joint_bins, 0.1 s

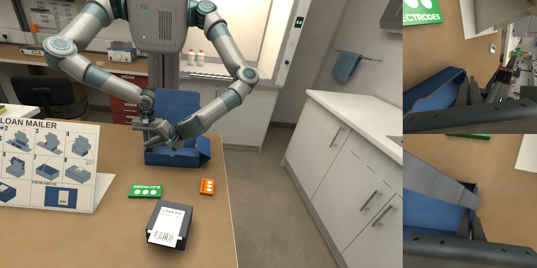R joints 68 11 -114 95 -117 66 95, 467 14 811, 0 0 -100, 0 -100 0, 9. L joints 53 30 -84 77 -62 58 13, 522 21 879, -32 -73 -60, 0 -64 77, 5. Torso joints 879. Base. Camera 1228 205 1388, -85 6 -52, 1 100 9

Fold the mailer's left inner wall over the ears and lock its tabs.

128 127 127 126 129 126 127 13 126 128 129 126 128 127 125 3 128 128 128 128
